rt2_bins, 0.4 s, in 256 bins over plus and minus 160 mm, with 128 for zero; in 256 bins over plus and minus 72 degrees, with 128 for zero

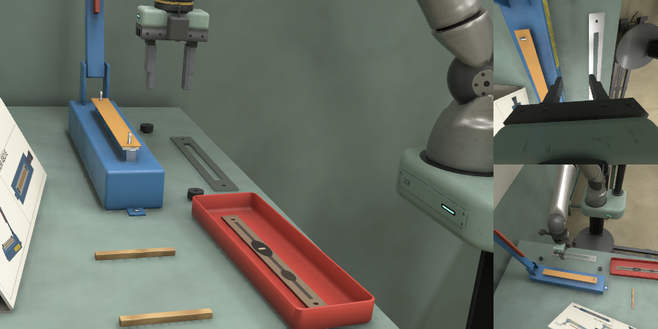R 593 -85 137, 1 0 -100, -100 -1 -1, 51. Camera 916 1164 422, -34 -89 -31, -94 33 9

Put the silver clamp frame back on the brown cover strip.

0 84 122 90 128 128 128 137
